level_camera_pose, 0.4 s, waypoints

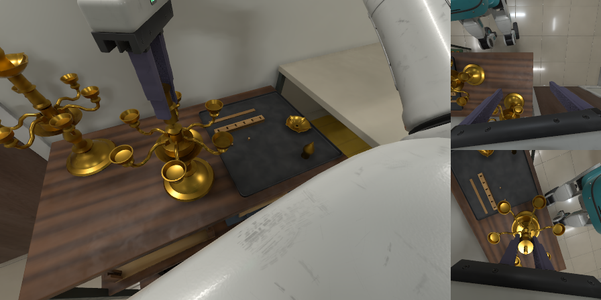R -108 206 269, 0 100 0, -10 0 -100, 33. L -422 152 109, 0 100 0, -85 0 -53, 128. Base. Head -32 52. Camera 476, 0 78 62, 100 0 0
R473552317500600500490500400033 L395538277500600500415500447128 B500500500 E500500

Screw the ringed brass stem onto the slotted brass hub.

R473553317501600500490500400023
